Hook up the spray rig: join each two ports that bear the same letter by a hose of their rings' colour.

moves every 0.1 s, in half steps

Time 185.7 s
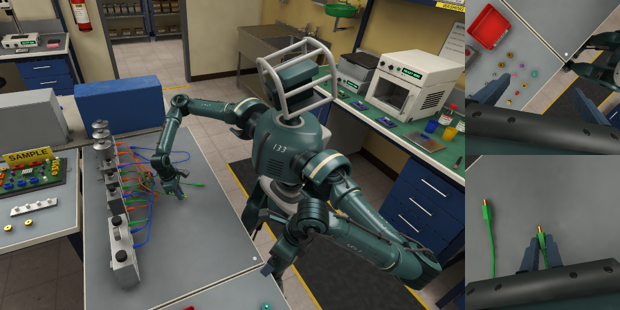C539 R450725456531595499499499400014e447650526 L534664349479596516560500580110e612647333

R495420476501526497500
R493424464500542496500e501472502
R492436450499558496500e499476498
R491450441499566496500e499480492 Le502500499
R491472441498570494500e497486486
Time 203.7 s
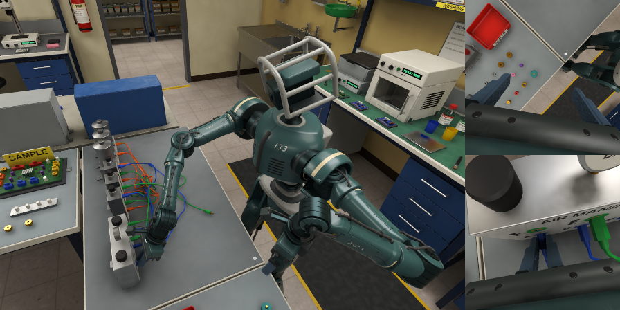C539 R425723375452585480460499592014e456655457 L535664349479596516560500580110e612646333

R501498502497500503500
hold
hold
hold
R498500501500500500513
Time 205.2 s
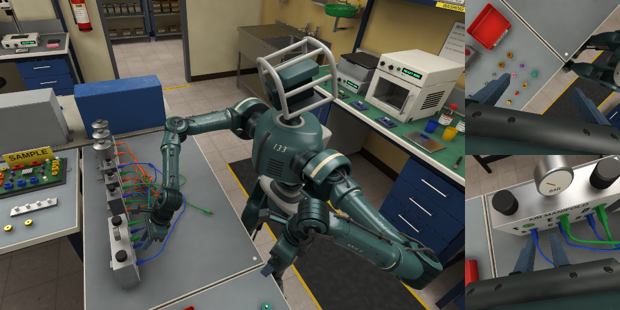C539 R429705385450585481465500594027e450642468 L534665349479596516560500580110e612646333

R483434600501522497500
R478454615502526499500
R475472622502528499500
R472488627499530498500e485486597
R471498630499530498500e490490602
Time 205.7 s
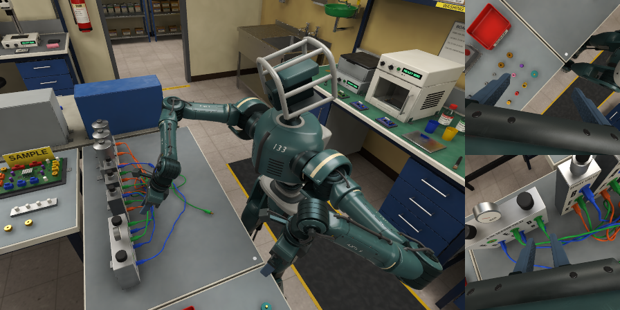C539 R424694414448585492487501599027e444634491 L534664349479596516560500580110e612646333

R471502630501530497500e497496601
R471504630502530499500e503500601
R470504628502530499500
R470508628502530499500
R472512627501530497500
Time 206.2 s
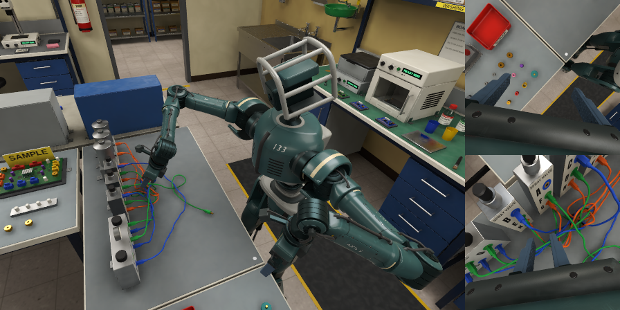C539 R416695447449585506513501599027e445634518 L534664349479596516560500580110e612646333

R472516627501528497500
R472520626500528500500e532516588
R472522627500530500500e537516584
R473520625500528500500e542518580
R475522624501528497500
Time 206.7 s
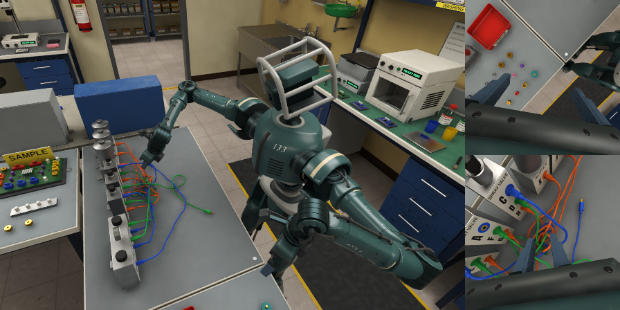C539 R409700481453586519538501592027e454639541 L534664349479596516560500580110e612646333

R475524622501528497500
R474530620500528500500
R477542611500526500500
R480550597500522500500
R486544571500516500500
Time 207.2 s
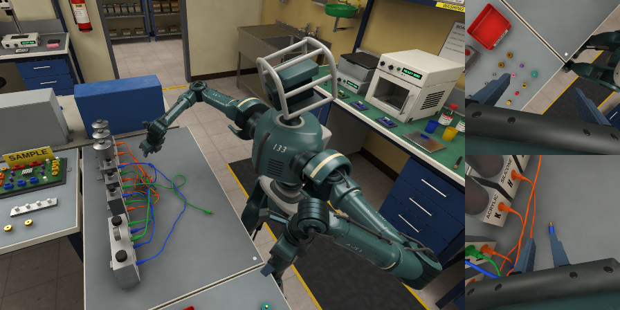C539 R402709510460587529559501581027e465646555 L534664349479596516560500580110e612646333

R491532546500510500500
R497518520
hold
hold
hold
hold
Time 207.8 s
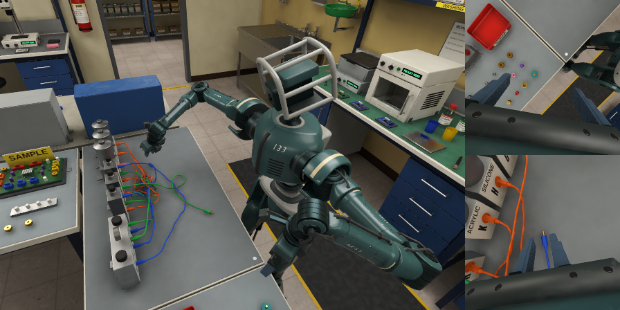C539 R401714516461587531563501578027e467647557 L534664349479596516560500580110e612646333

hold
hold
R499500498
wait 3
R498518501500502500496
R498536501502504499500
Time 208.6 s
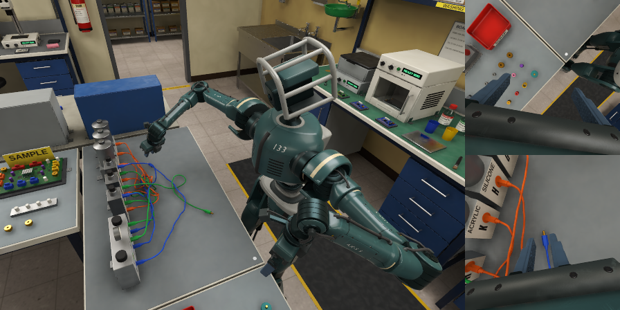C539 R401715516461587531563501578023e466647557 L534664349479596516560500580110e612646333

R498556501502506499500
R496564501501506502500e476502477
R498564501501504502500e476504477
R498554501500502500500e482504479
R501542502
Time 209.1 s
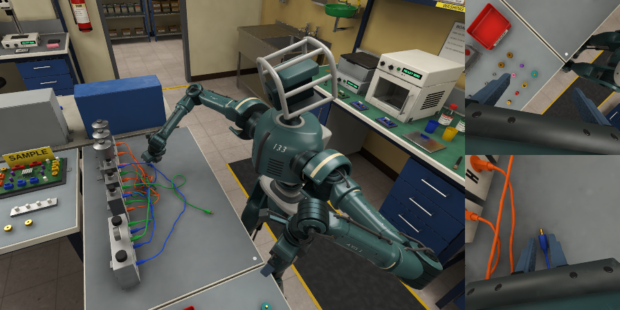C539 R400730516462586533566500575023e461648551 L534665349479597516560500580110e612646333

R500528500
R500516500500500500500
R500508500
R500508500499500498477
hold
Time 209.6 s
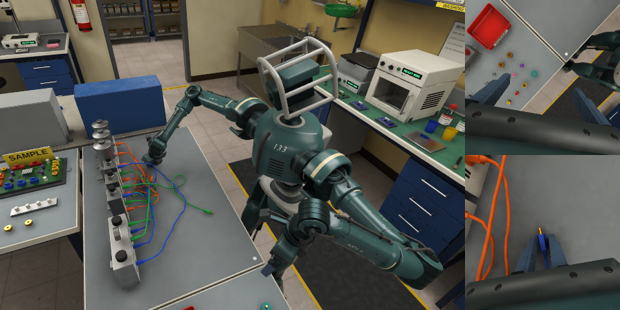C539 R400733516462586533566500575021e460649550 L534665349479596516560500580110e612646333

hold
hold
hold
hold
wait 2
R503492503502500499500
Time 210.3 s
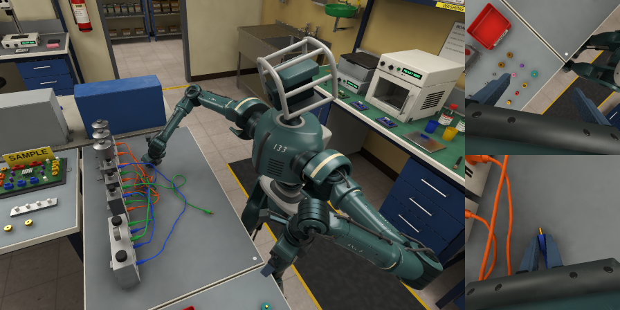C539 R400733516462586533566501575014e460649550 L534665348479596516560500580110e612646333

R501474502500502500500
R495448498
R499432496500500500500
R499420492500496500500
R500416483500490500500
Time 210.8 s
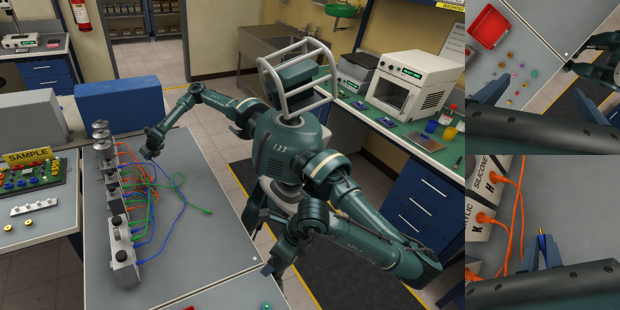C539 R399717515461586532565501576014e463647554 L534664349479596516560500580110e612646333

R501418463502478499500
R505424443502466499500
R507436421500452500500
R508446405500442500500e491482486
R510460394500438500500
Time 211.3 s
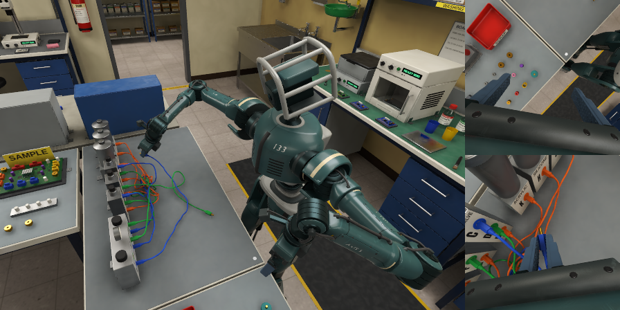C539 R401700496451586516531500595014e463644554 L534665349479597516560500580110e612646333

R511470391499436498500
R513484391499434498500
R511496391499434498500
R510512398500440500500
R503524409500448500500e472492459
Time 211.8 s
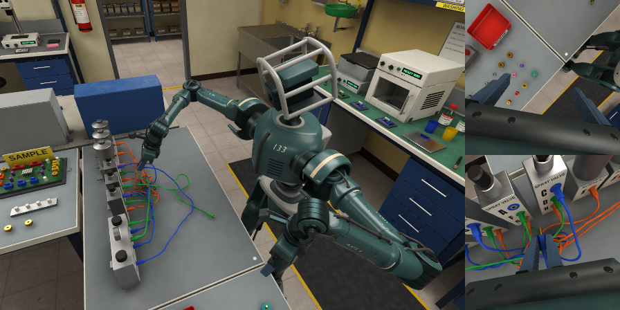C539 R404698468451586488475499597014e457641546 L534664349479596516560500580110e612646333

R492528431500462500500e475492462
R482528451500476500500
R480522473
R483514487498496501500
R490506497
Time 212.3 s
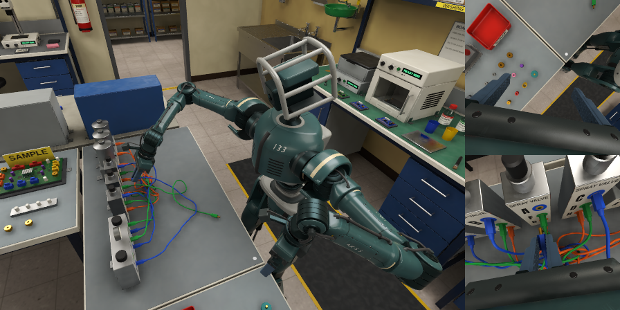C539 R400704459453586480460500592014e452640538 L534665349479596516560500580110e612646333

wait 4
R501500502
hold
hold
hold
R482494498500500496500
R465488498502500495500
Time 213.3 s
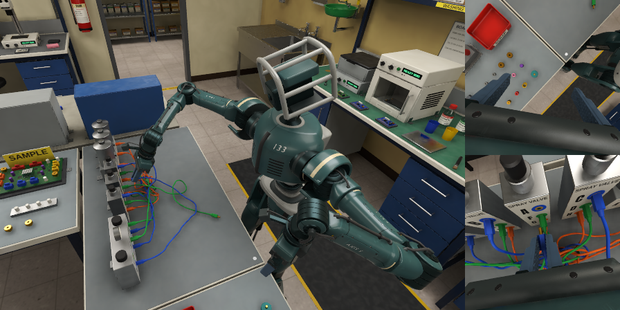C539 R399704459454587480460500592014e452640538 L534664349479596516560500580110e612646333

R464490494502500495500
R474496493
R480500492
R480500492501500502500
R479500491
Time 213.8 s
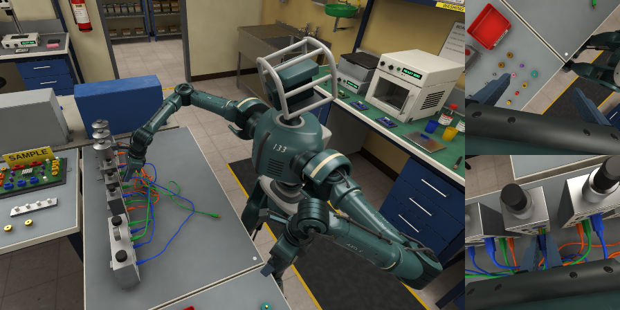C539 R392702457456588481460500592014e450640533 L534664349479596516560500580110e612646333

R478500491499500503500
R471502490495498508500
R466502489494498513500
R461500487500502500500
R458496485506506487500e482486451
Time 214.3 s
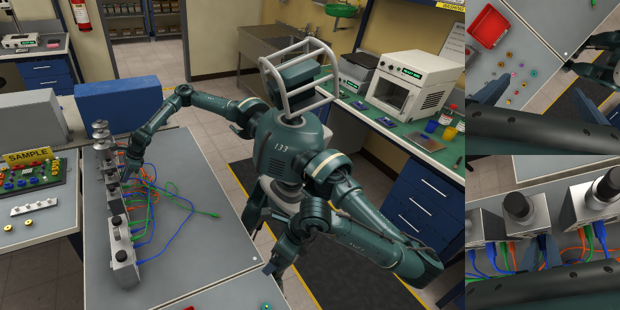C539 R390702456457588481459500591014e449640530 L535664349479596516560500580110e612646333

R458500485502504499500
R466500489492500520500
R482500496490500519500
R496498501495500508500
R501498502
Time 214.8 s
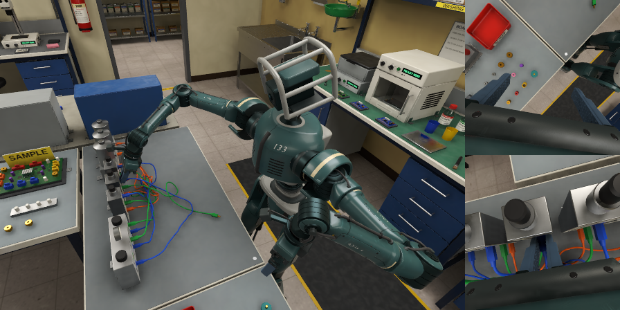C539 R389703456457589482460499592013e448639530 L534664349479596516560500580110e612646333

hold
hold
hold
R500500500500500500514
R498500501
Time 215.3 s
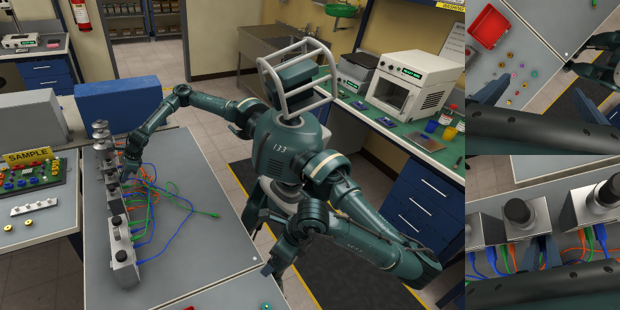C539 R389703456456588482460499592015e449639530 L534664349479596516560500580110e612646333

hold
R501498497500500500500
R506488500
R514474503
R526460507500494500500
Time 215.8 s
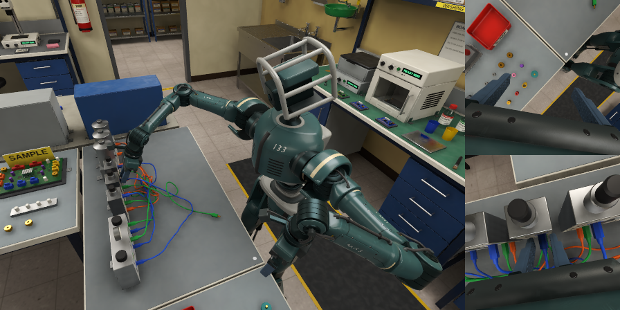C539 R390700456456588482460499592027e449639531 L534665349479596516560500580110e612646333

R542454504500484500500
R559468493499468498500
R577490482499450498500
R587508475500438500500e519506535
R594520472498430501500e517510530
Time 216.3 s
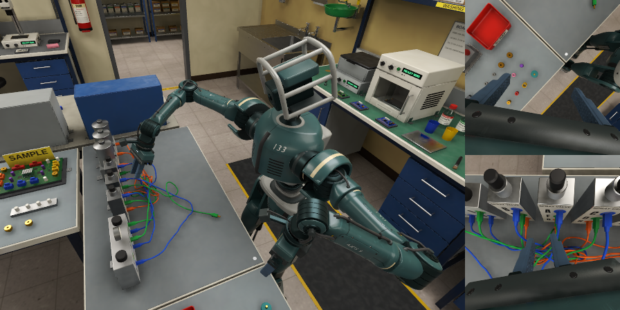C539 R407694454465588468432499573027e454638541 L534665349479596516560500580110e612646333

R596526471497428499500e515508522
R597528473499428496500e510510516
R596526471499426498500
R598528472497426499500
R599528474497426499500
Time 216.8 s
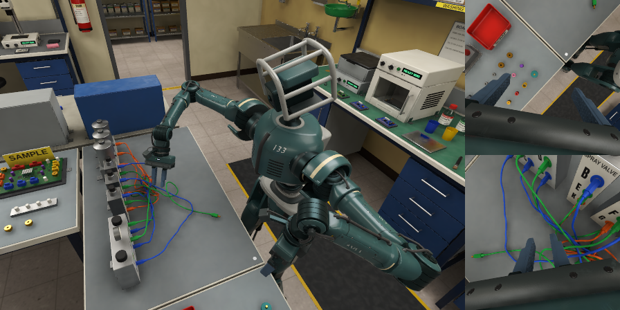C539 R432701447492588452401500516027e456641544 L534664349479596516560500580110e611647333

R598528477499426498500
R598528477499426498500
R597528479497428499500
R597528481497428499500e477502460
R597528481499426498500
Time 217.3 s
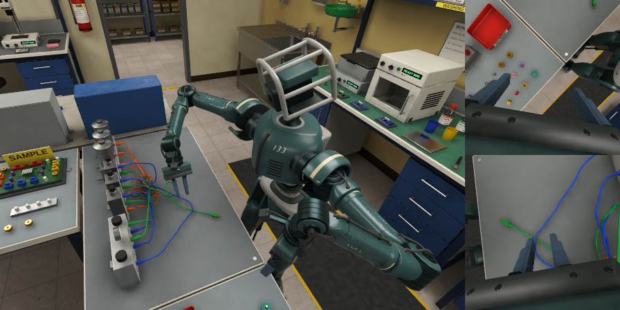C539 R458708441524587457412500452027e452644537 L534664349479597516560500580110e611647333

R596530482499426498500
R594534484499428498500
R590538484497430499500
R582542487499436498500e476518417
R564536489500450500500
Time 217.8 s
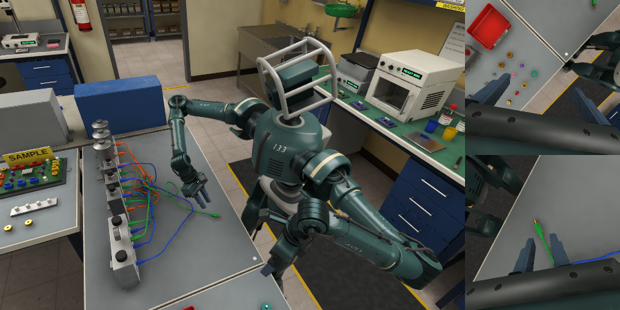C539 R482718437546586480458501409027e444648518 L534664349479597516560500580110e612646333

R542524493500468500500
R520512497500484500500
hold
hold
hold
hold
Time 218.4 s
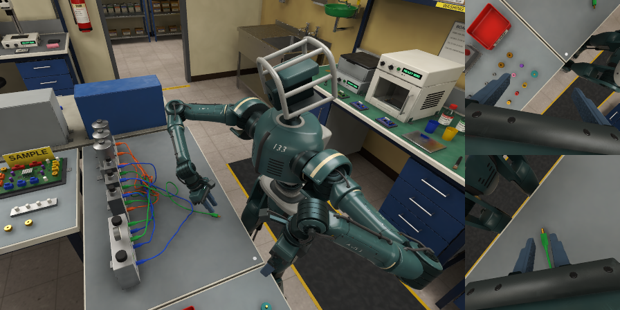C539 R488721436549586487473501404027e443650512 L534664349479596516560500580110e612646333

R503516501498500501496
R506534500
R506548500
R504550499498502501500
R503540501
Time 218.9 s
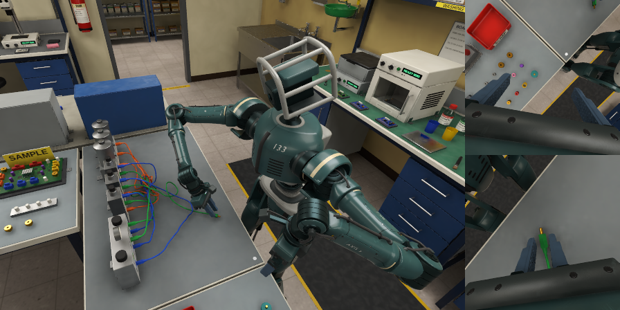C539 R489730436548586486473500404023e443654510 L534665349479596516560500580110e612646333

R502528499
R500514500
R500506500
R500506500500500500477
hold
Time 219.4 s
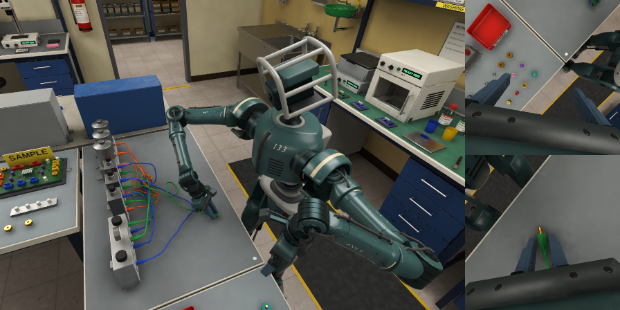C539 R489733436548586485472499404020e443656510 L534664349479596516560500580110e612646333

hold
hold
hold
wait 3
R500490500e498486501
R499470498498502501500
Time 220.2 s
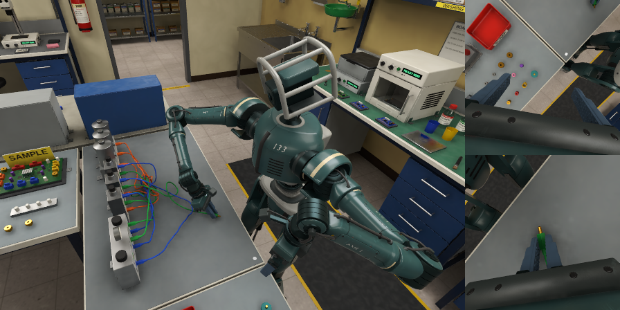C539 R489732436548586485472499404012e443655510 L534665349479596516560500580110e612646333

R494442489500510500500
R486424480500522500500
R474414465500540500500
R465412451499556498500e503450514
R460424442499564498500
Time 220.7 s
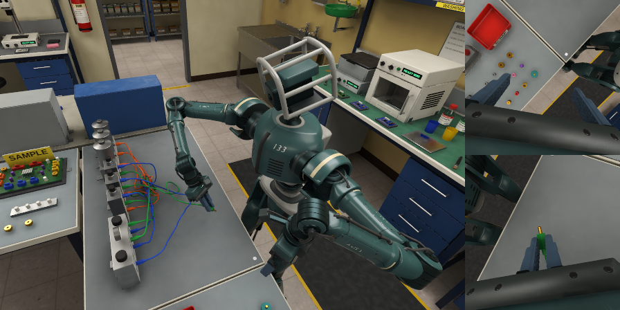C539 R484713429542586473447499415012e443646514 L534664349479596516560500580110e612646333

R454440438500568500500
R454458438500572500500
R452472439500572500500
R450484440500572500500e501464461
R451490441500572500500
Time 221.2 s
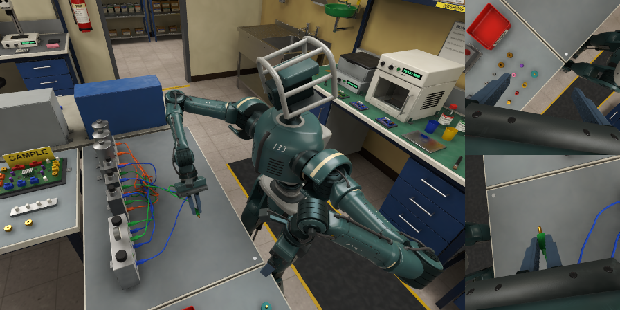C539 R472703413518586453407499463012e444636509 L534664349479597516560500580110e612646333

R451492443500572500500
R451494443500572500500
R450496446500572500500
R450496446500572500500
R451496448500574500500e510490424
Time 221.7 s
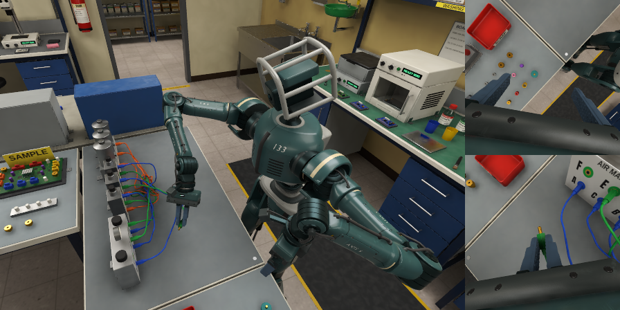C539 R459701398487586451403500526012e444632493 L534664349479597516560500580110e612646333

R452498450498574501500e513496420
R452504450498572501500e518502417
R454516451500572500500e523510413
R455528453500568500500
R456538456498562501500
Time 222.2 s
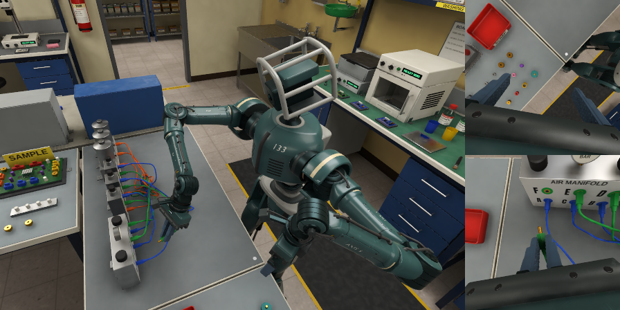C539 R447704385461587469438500579012e449634471 L534665349479597516560500580110e612646333

R455538463498546501500
R457534471500530500500
R466526483500514500500
R477518489
R490508495498500501500
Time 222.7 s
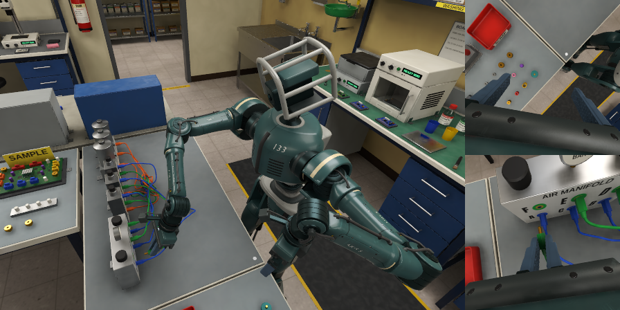C539 R437712378454586479460500591012e454642460 L534664349479596516560500580110e612646333

R497502499
hold
hold
R482500498499502503500
R467500497500504504500e503498497
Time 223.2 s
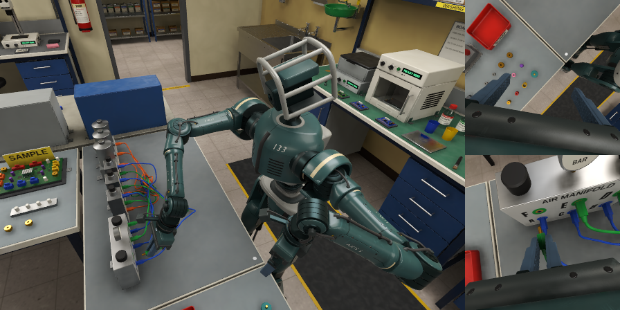C539 R434712378453586479460501592012e454642461 L534664349479596516560500580110e612646333

R466500495499504503500
R474498493
R480500492
R482500492
R481500490
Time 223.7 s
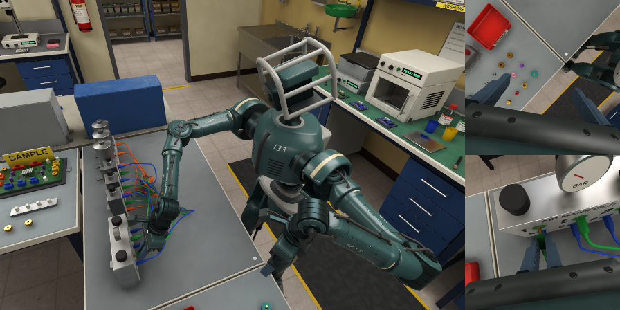C539 R428712376452585479462501592012e454643459 L534664349479596516560500580110e612647333

R479500491499500503500
R472500489497498510500
R467502486494496513500
R463498486500500500500
R460494483505506485500
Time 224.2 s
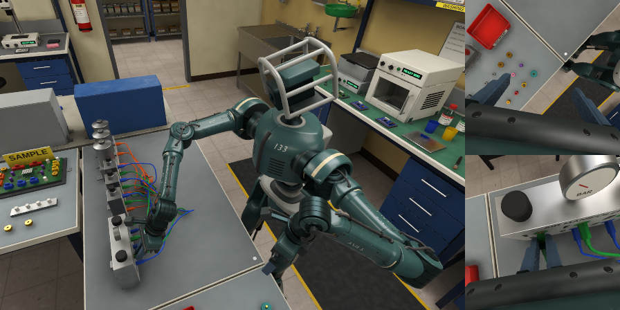C539 R426712375454587481462500592012e456645458 L535664349479596516560500580110e612647333

R461498482499504498500
R465500485489498517500
R480500492489498517500e493484511
R496498500494500507500
R498498501
